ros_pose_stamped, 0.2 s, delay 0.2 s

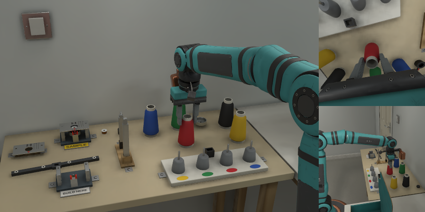R 688 -103 97, 0 0 -100, 31 95 0, 43. Camera -184 581 734, 74 -48 -47, -54 -84 1
pose: {position: {x: 0.6884, y: -0.1028, z: 0.0969}, orientation: {x: -0.157, y: -0.988, z: 0.001, w: 0.001}}
gripper: {position: 0.0433}

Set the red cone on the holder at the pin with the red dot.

pose: {position: {x: 0.6775, y: -0.1043, z: 0.1279}, orientation: {x: -0.156, y: -0.988, z: 0.002, w: 0.001}}
gripper: {position: 0.0374}
